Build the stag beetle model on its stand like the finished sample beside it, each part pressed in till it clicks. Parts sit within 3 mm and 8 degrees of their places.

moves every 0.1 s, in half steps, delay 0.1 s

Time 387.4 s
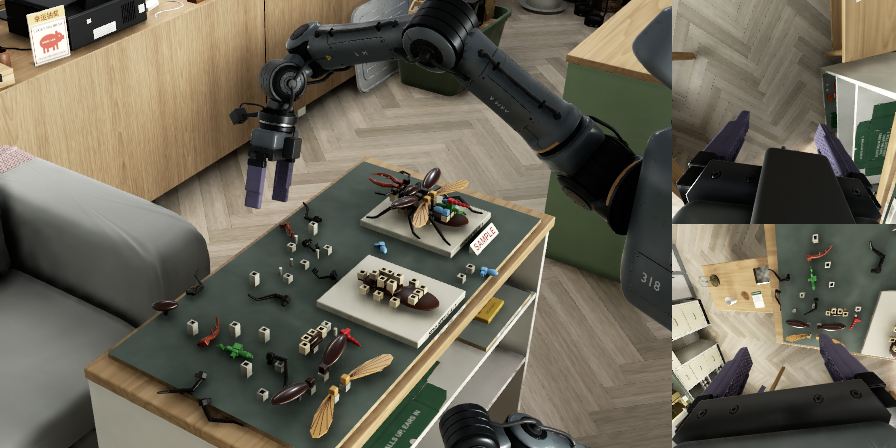C532 R476724616487593466541537584094e545638599 L550788482500600500446500584094e636763476

R500538500e500538500 L500538500e499538499
R500538500e500538500 L500536500e499538499
R500538500e501538501 L499538499e500540500
R500542500e500540500 L500542500e500542500
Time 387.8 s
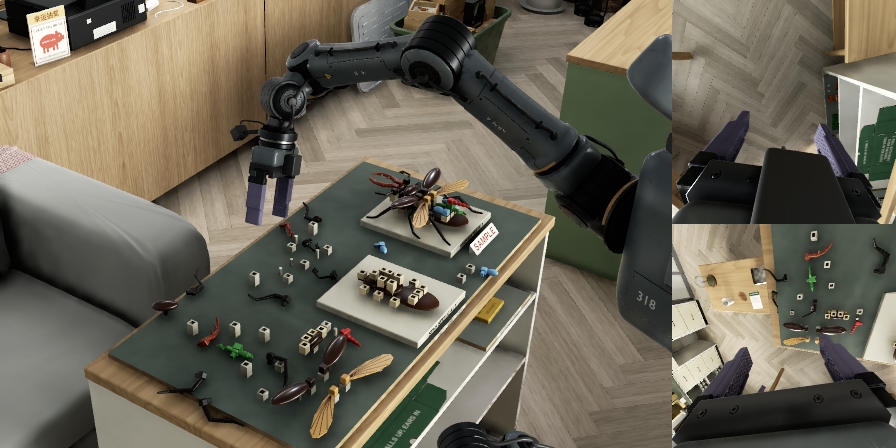C532 R476733616487593466541537584094e545646599 L550797482500600500446500584094e636772476

R500542500e500542500 L500542500e500542500
R500542500e500542500 L500542500e500542500
R500540500e500540500 L500540500e500542500
R500540500e500540500 L500540500e500540500
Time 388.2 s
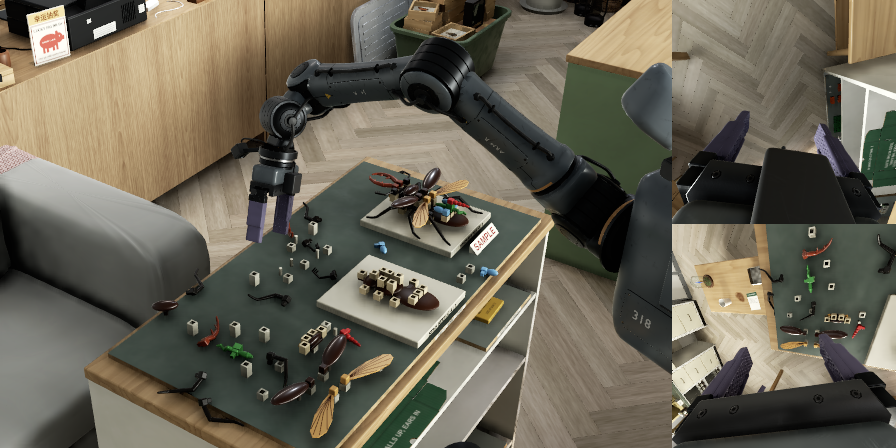C532 R476742616487593466541537584094e545655599 L550806482500600500446500584094e636781476

R500538500e500538500 L500538500e500540500
R500540500e499540499 L500542500e500540500
R500540500e500540500 L500540500e500540500
R500538500e500540500 L500538500e500540500
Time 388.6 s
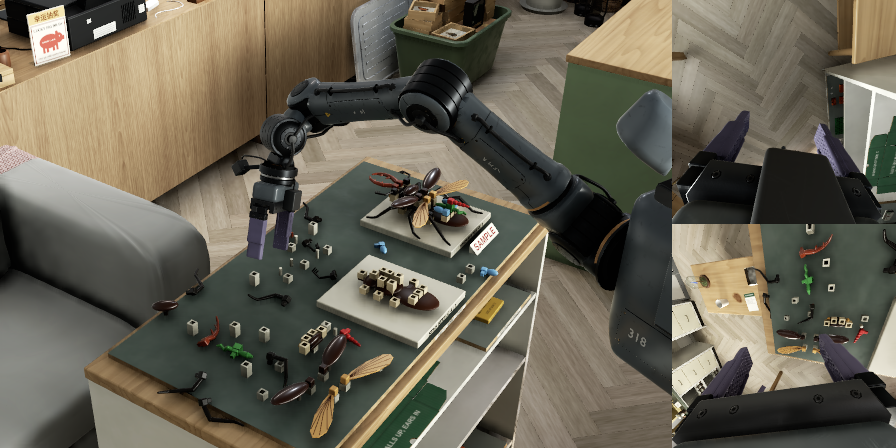C532 R476751616487593466541537584094e545664599 L550815482500600500446500584094e636790476

R500542500e500540500 L500540500e500540500
R500540500e500540500 L500540500e500540500
R500540500e500540500 L500540500e500540500
R500538500e500538500 L500538500e500540500
